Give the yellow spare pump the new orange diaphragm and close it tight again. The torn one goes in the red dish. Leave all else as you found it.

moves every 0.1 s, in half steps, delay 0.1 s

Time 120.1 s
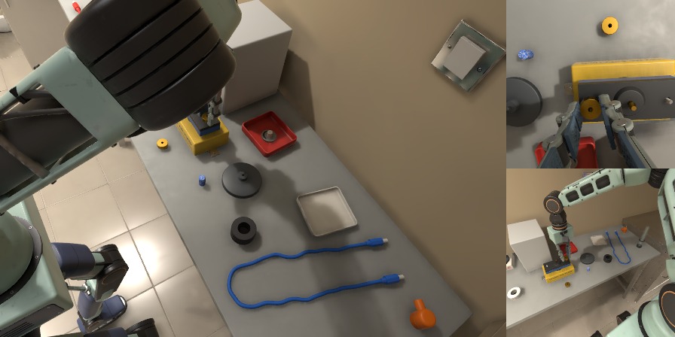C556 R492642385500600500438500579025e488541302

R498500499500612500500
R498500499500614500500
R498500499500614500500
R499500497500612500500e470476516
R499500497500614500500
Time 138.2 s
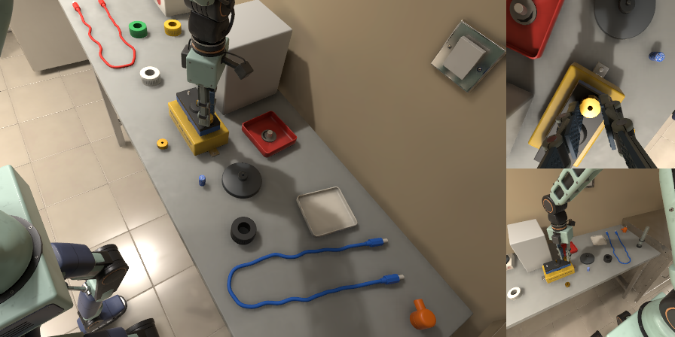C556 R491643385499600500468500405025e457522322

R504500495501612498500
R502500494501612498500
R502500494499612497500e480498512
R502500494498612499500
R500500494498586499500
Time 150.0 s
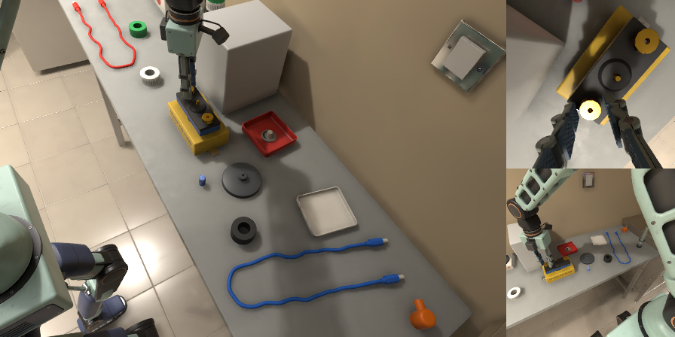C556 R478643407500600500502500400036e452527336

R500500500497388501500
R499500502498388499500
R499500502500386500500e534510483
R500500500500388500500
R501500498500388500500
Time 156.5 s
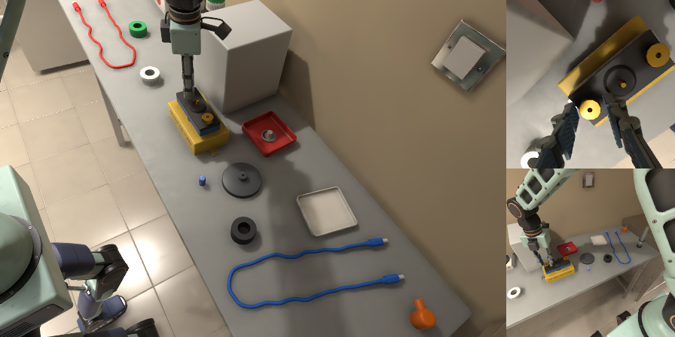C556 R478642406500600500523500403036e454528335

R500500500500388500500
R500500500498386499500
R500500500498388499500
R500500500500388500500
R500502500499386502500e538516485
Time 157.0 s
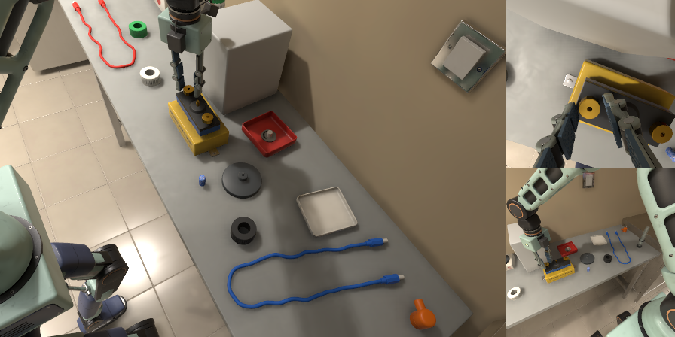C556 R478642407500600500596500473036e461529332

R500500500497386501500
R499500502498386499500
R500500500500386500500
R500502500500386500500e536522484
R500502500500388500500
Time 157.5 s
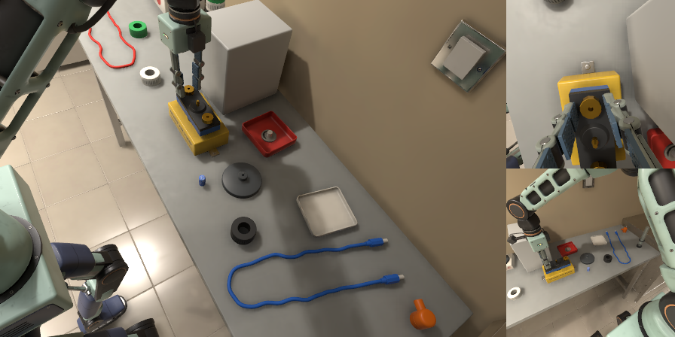C556 R478642407500600500569500573036e470534328

R499500502500386500500
R500500500500386500500
R500500500500386500500
R500500500498386499500
R500500500498386499500e533532491
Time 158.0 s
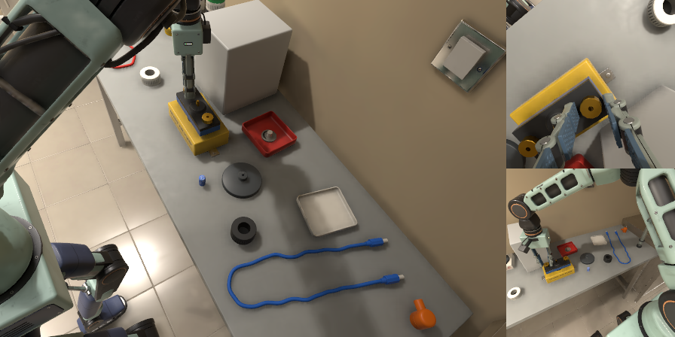C556 R478642407500600500459500591036e480541324

R500502500500396500482
R500502500500436500500
hold
R498500499500496500500
hold
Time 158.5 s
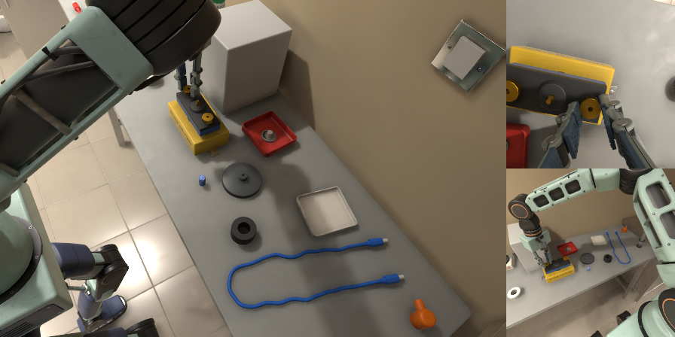C556 R478642407500600500414500550026e484546323

hold
R500500500499510502500
R500500500499548502490
R500500500500590500500
R501500498500610500500
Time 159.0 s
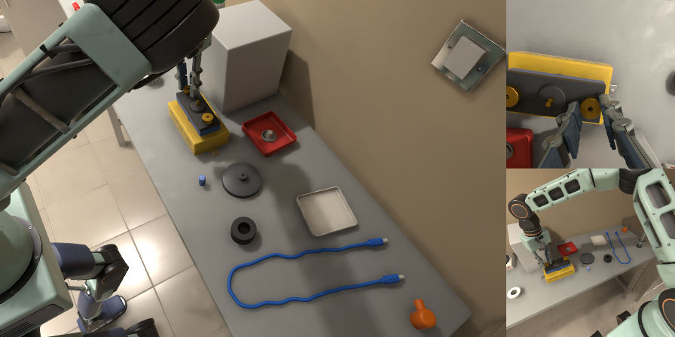C556 R478642407500600500422500563025e483545323

R501500498500612500500e474474507
R501500498500614500500
R500500500501614498500
R500500500501614498500
R500500500501614498500
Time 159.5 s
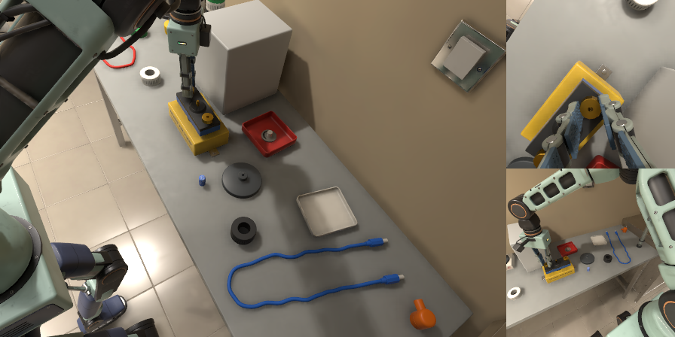C556 R478643407500600500516500599025e475537326

R501500498500612500500e470482510
R501500498501612498500
R501500498501614498500
R500500500501614498500
R501500498501614498500
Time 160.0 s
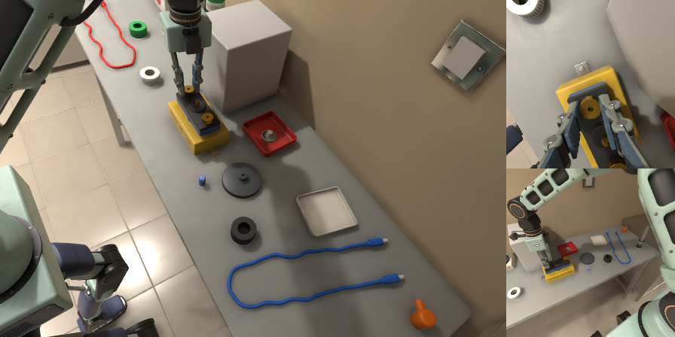C556 R478643407500600500598500521025e464531330

R501500498501614498500
R503500499500612500500e475490510
R503498499500612500500
R503498499501612498500
R503498499501616498500
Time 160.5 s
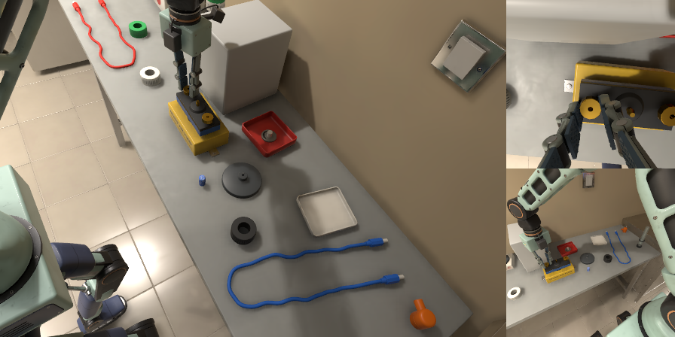C556 R478643407500600500573500432025e458529333

R503498499501616498500
R503498499501614498500
R503498499501614498500
R503498497501612498500e477496508
R503498497501612498500
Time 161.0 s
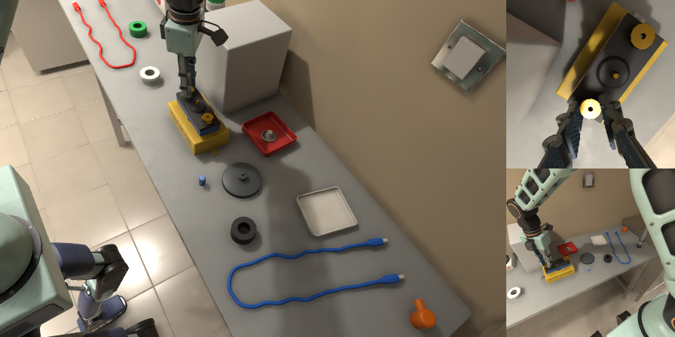C556 R477643407500600500464500407025e449527338

R503498497501614498500
R503498497501614498500
R503498497501596498511
R503498497501518498500
R500500500501432498500
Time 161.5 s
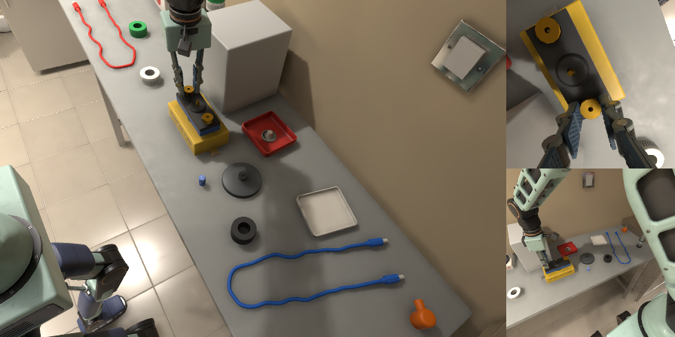C556 R478643407499600500404499473029e443527341

R500502500498392499500
R498500499498386499500
R498500499500384500500
R500500500500386500500e534504485
R500502500497388501500
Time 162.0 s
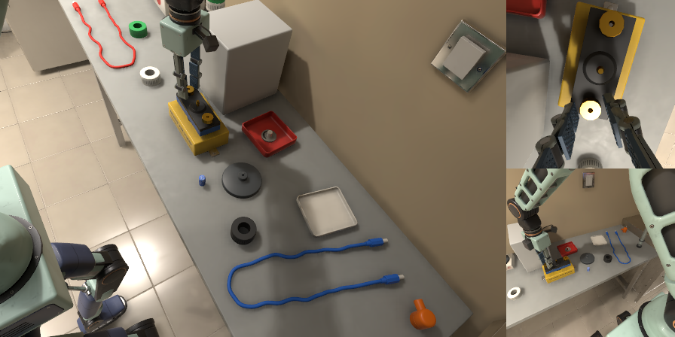C556 R478643406500600501470501405036e450527336

R500500500497386501500
R499500502500388500500
R500500500500386500500
R500502500500386500500
R500500500499388502500
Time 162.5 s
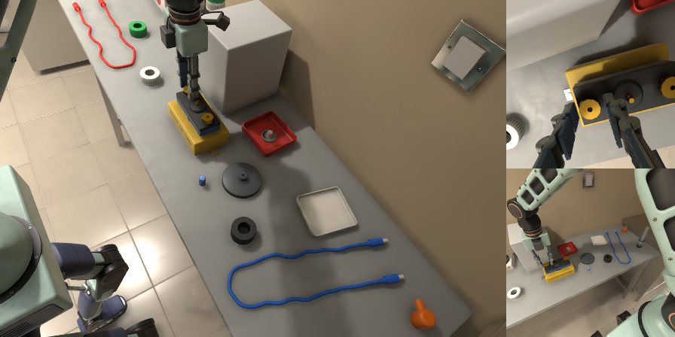C556 R478643407500600500570500429036e458529333

R500500500497388501500e535514486
R500500500500388500500
R500500500500388500500
R500500500500388500500
R499502502500386500500
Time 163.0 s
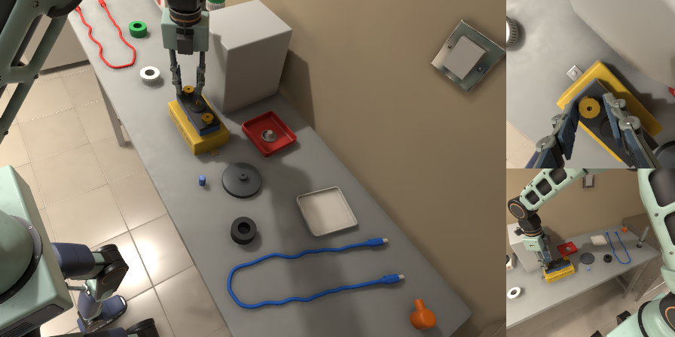C556 R478643406500600500599500517036e465531330

R500502500498386499500
R500500500498388499500e537522488
R499500502500388500500
R500500500500386500500
R498500499500388500500
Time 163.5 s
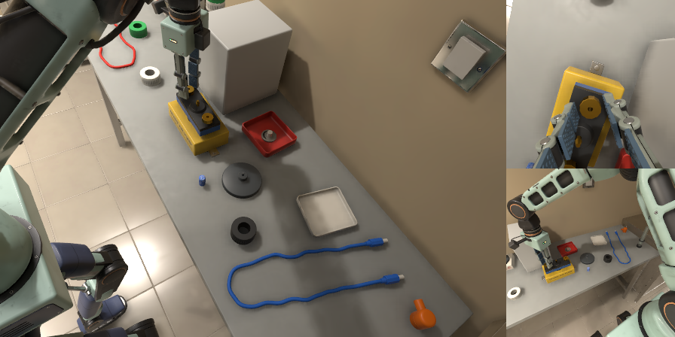C556 R478643407500600500532500595036e474537326

R500500500500388500500
R500502500498388499500e534532489
R500502500498388499500
R500500500500396500500
R500500500499434502500
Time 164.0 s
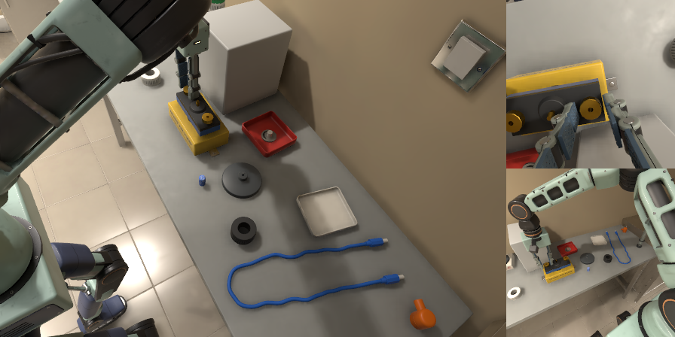C556 R478643407500600500432500574036e482544323

R500500500500476500500
hold
hold
R500500500500500500482
hold
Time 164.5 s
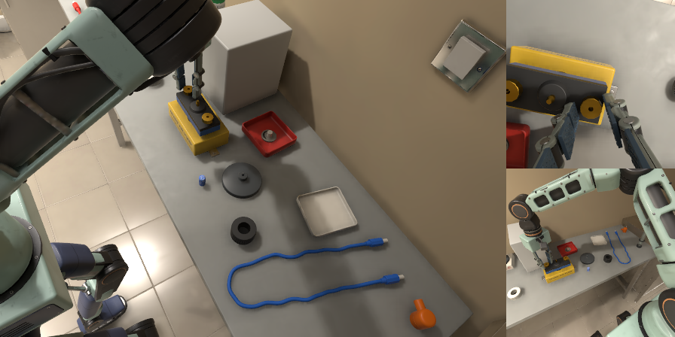C556 R478643407500600500414500550036e484546323

hold
hold
hold
hold
R500500500500510500500
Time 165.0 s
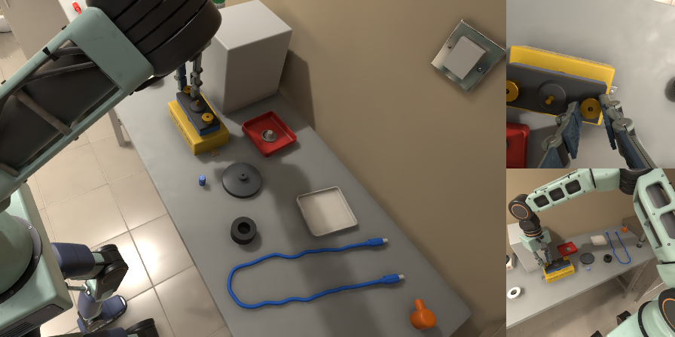C556 R478643407500600500413500550026e484546323

R500500500500548500490
R500500500500590500500
R501500498500610500500
R501500498500612500500e474476507
R501500498500614500500
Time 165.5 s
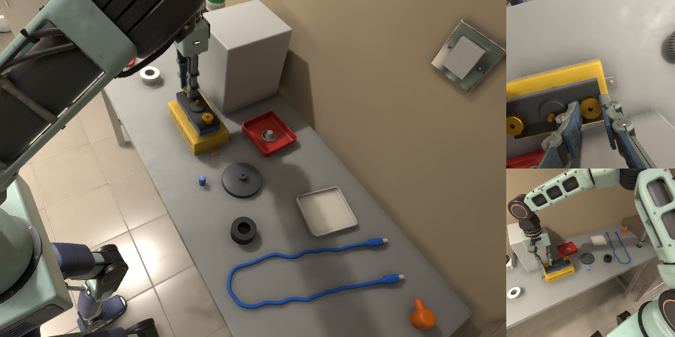C556 R478643407500600500464500593026e479540325

R500500500500614500500
R500500500500614500500
R500500500501614498500
R500500500501612498500
R500500500500612500500
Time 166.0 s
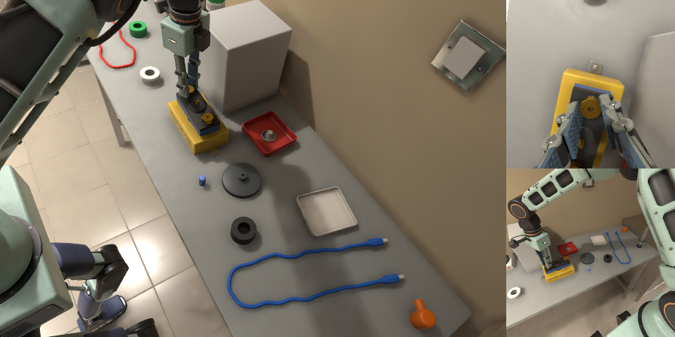C556 R478643407500600500557500582026e471535328

R500500500500612500500e472486511
R501500498501614498500
R501500498501616498500
R501500498500612500500
R503500499500614500500
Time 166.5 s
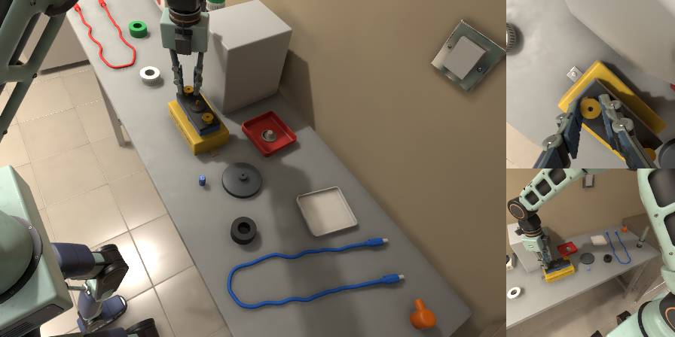C556 R478643407500600500599500490026e463530331

R503500499500612500500
R503500499500614500500
R503500499501614498500e476494512
R503500499501612498500
R503500499500614500500
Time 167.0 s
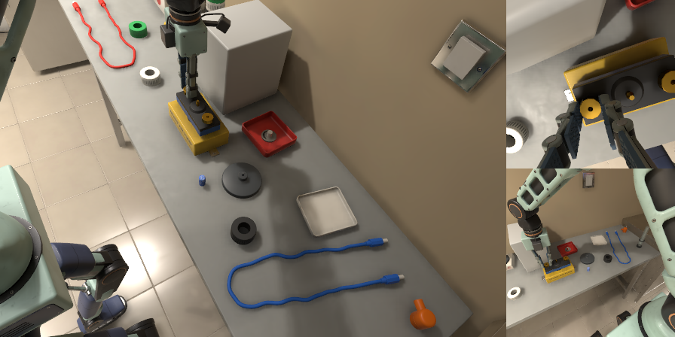C556 R478643407500600500538500407026e455528335

R501500498500612500500
R501500498500612500500
R501500498500614500500
R501500498499614497500
R501500498499612497500
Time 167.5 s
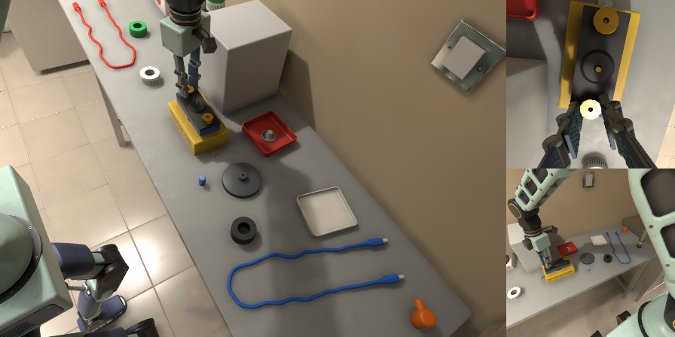C556 R478643407499600501429500430025e445527339

R503500499500598500511
R503500499500522500500
R500500500499440497500
R498500499499398497500e527500485
R498500499500392500500
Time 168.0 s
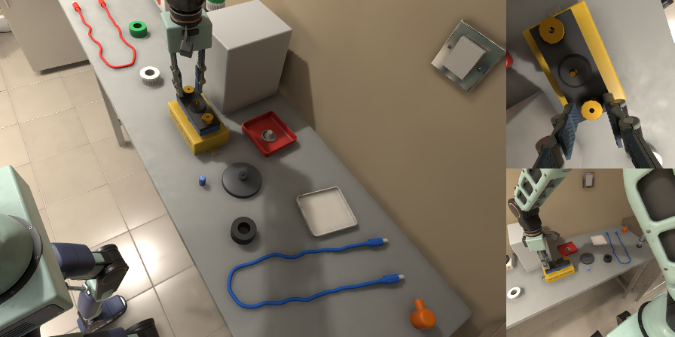C556 R478643407500600500411500454036e444527340

R502500501499392502500
R499500502499392502500
R500500500500392500500
R501500498500392500500
R500500500498394499500
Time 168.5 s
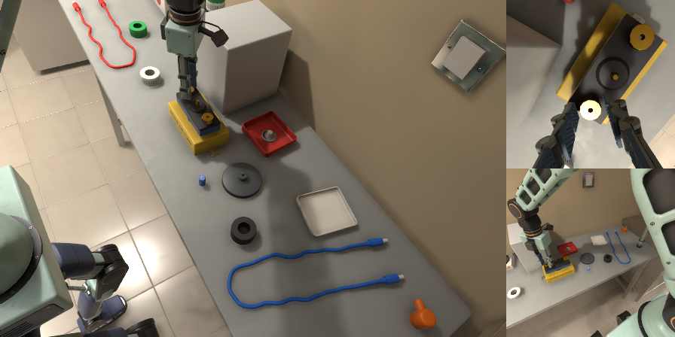C556 R478643407500600500494500400036e452527336

R499502502498392499500
R500502500500394500500
R500500500499394502500
R500500500497394501500e534510485
R500500500500392500500
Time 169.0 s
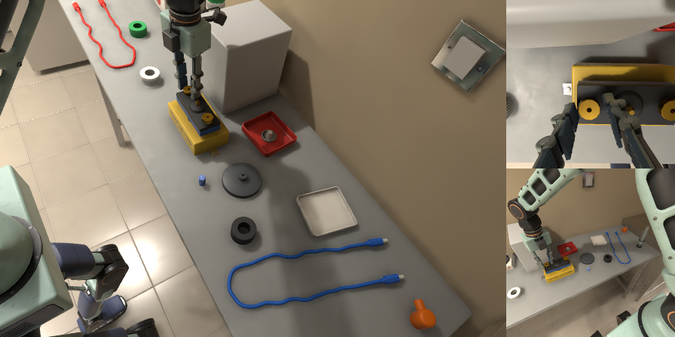C556 R478643407500600500581500441036e458529333

R500500500500394500500
R500500500500402500464
R500502500500438500500
R500500500
hold
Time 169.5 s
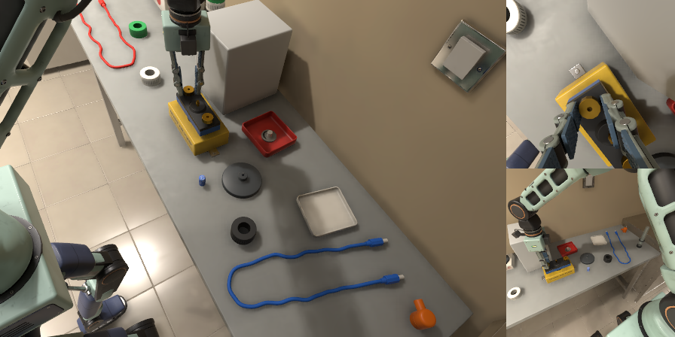C556 R478643407500600500597500526027e466532330

hold
hold
R502500501500508500500
R500500500500546500500
R500500500500590500500
